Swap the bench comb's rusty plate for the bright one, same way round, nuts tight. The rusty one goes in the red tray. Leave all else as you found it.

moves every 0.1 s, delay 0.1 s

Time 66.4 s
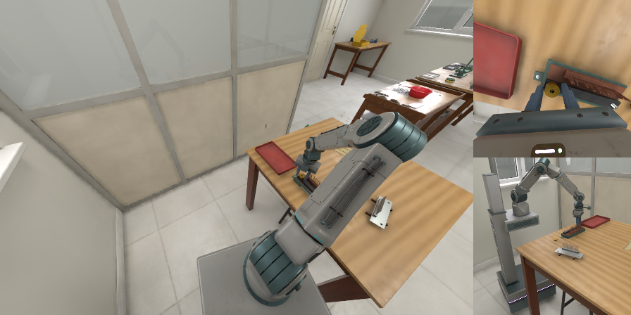C545 R588675386500600500569500428037e580556323

R500500500500559500500
R500500500500561499500
R500500500500561499500
R499500500500561500500
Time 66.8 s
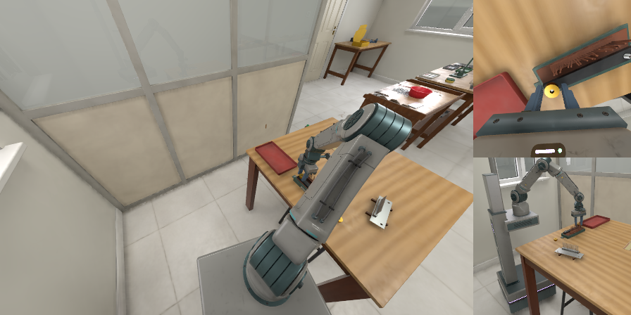C545 R588675386500600500493500400037e572553328

R500499499500561500500
R500500500499561500500
R500500500499561500500
R500500500499561499500
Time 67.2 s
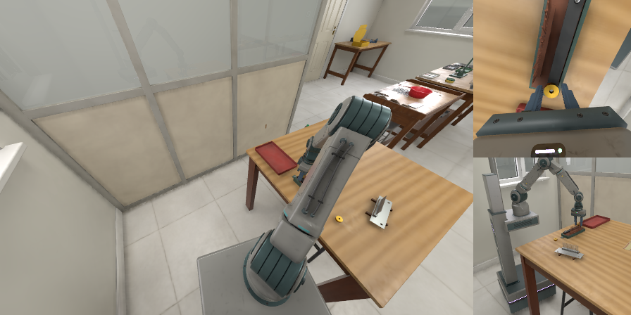C545 R588675386500600500419500441037e564551332

R500499500500561499500
R499500500500561499500
R500500500500561500500
R500500500500561500500
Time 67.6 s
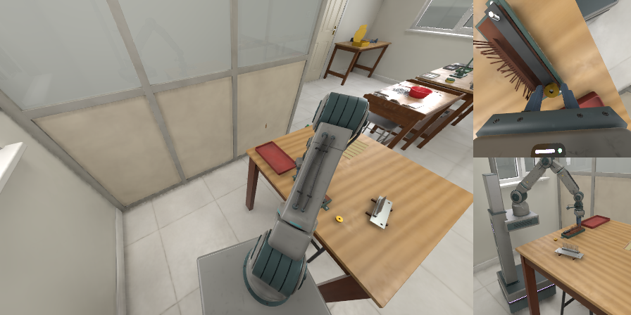C545 R588675386501600500403500524037e556551337

R500500500500561500500
R500500499499561500500
R500500500499561500500
R500500500500560499500e483504510
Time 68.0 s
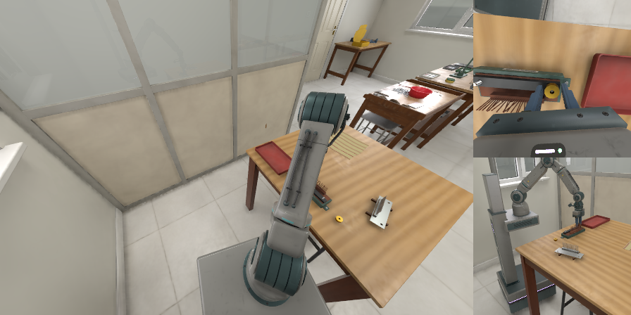C545 R588675386500600500456500590037e548552342

R499500500500560499500
R500500499500561499500
R500500500500561500500
R500500500500561500500
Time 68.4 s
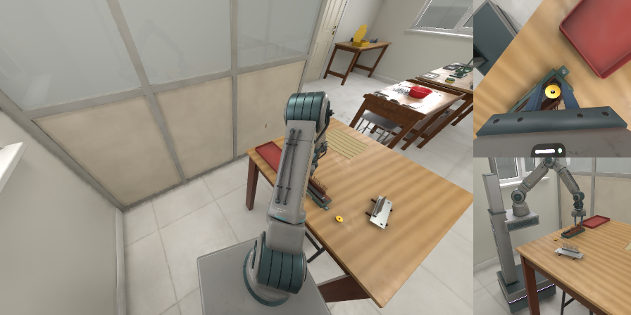C545 R588675386501600500539500592037e540554346

R500500500500561500500
R500500500499561499500
R500500500499561500500
R500500501500561500500
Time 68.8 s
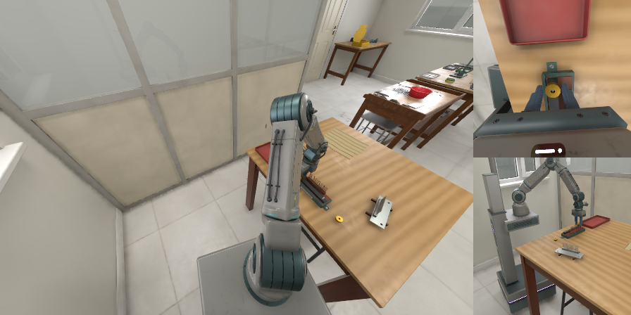C545 R588675386500600500595500530037e532558351

R500500500500561499500
R500500500500559499500
R500500500500550500500
R500500499500538500500
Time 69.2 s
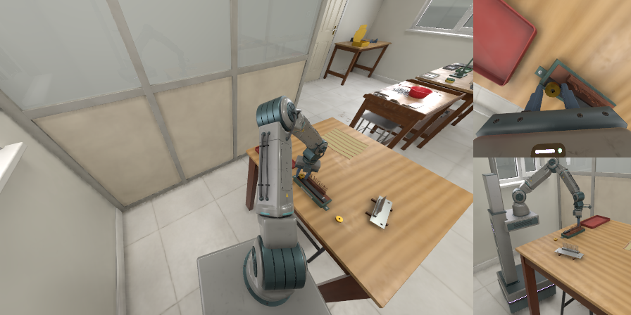C545 R588675386500600500586500448037e525563355

R500500500500521500500
R500500500499508500463
hold
hold
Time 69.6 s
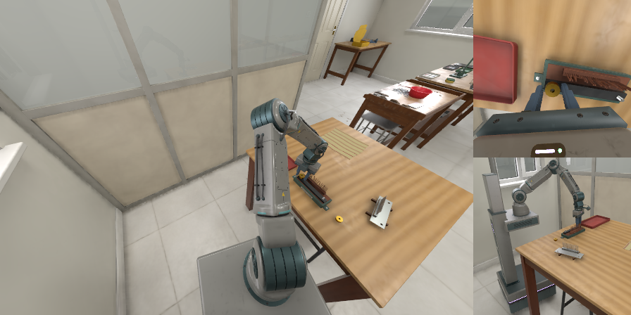C545 R588675386500600500569500427028e523565356

hold
hold
hold
R500500500501487500500
R500500500501472500500
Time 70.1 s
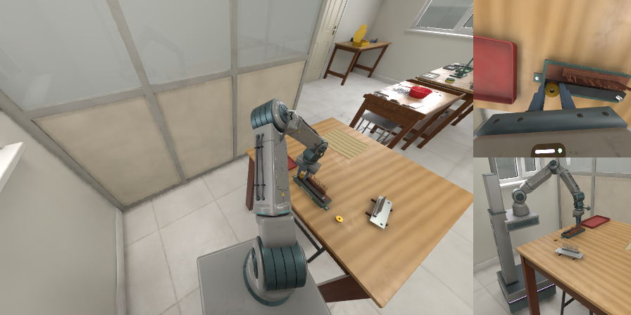C545 R588675385500600500573500432028e524564356

R500499500500456500500
R500499500500445500500
R499498500500440501500
R499498500500439501500
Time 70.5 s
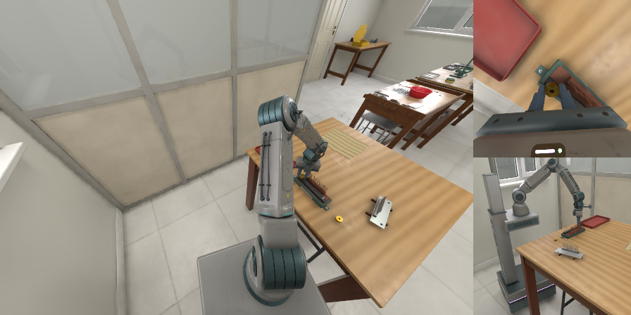C545 R588675385501600500599499486028e528561353

R499498500501439501500
R499498500500439501500
R499498500500439501500
R498498500500438501500
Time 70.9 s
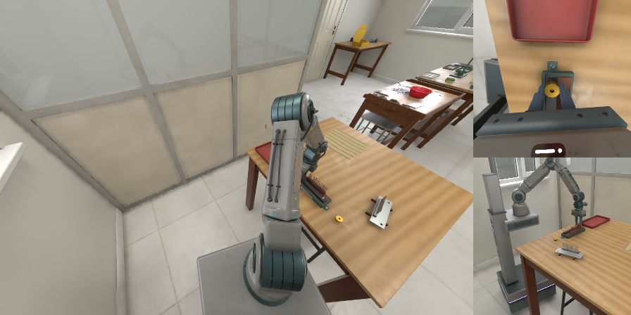C545 R588675386501600500568499574028e537555347

R498498500500438502500
R498498500500439502500
R498498500499439501500
R498498500499439501500
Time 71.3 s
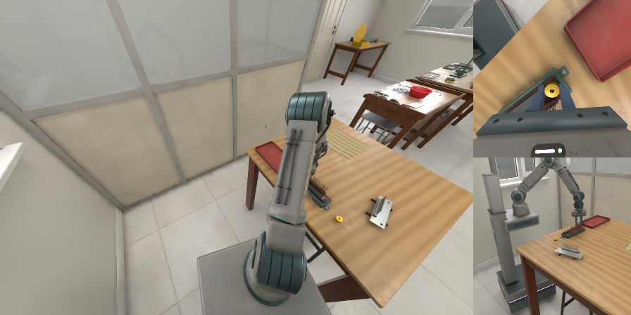C545 R588675386501600500498500600028e543553344

R498498499499439501500
R498498499500439501500
R498498499500439501500
R498498499499439501500
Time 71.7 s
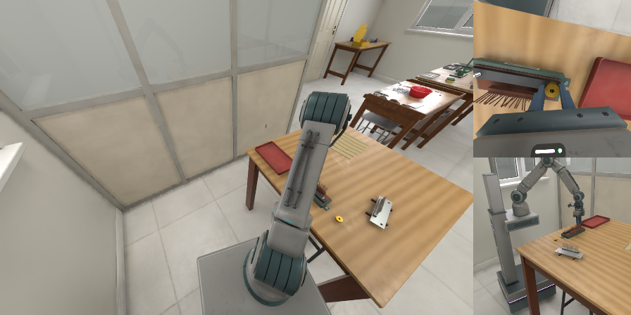C545 R588675386501600501416501555028e553551338

R498498498499439501500
R499498498499439501500
R499498498500439501500
R499498498500439501500
